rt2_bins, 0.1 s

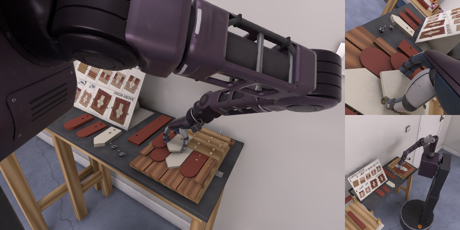R 376 -223 56, -4 2 -100, 38 92 0, 51, tips 12 7 104, 20 70 105, 5 70 105, -9 36 47, -18 35 43. Base. Camera -153 -272 475, 86 11 -50, 16 -98 6

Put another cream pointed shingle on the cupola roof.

0 128 128 128 129 128 128 87 128 125 128 128 130 128 128 130 128 128 128 128 128 128 128 128 128 128
